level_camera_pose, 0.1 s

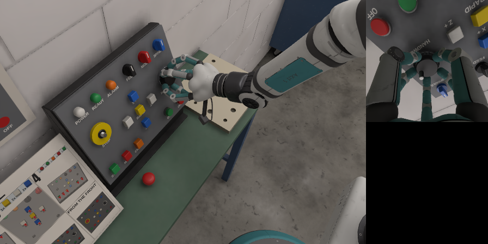R -10 618 568, -80 37 47, -31 -93 21, 44, tips 0 -31 146, 29 -9 146, 18 24 146, -18 24 147, -29 -9 146. Base. Camera 831, 3 83 56, 100 -4 0
R497655392420537547469407521044t500500500i500500500m500500500r500500500l500500500 B500500500

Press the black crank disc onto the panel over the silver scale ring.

R497655392420537548469407521050t500497500i503499500m502502500r498502499l498499500
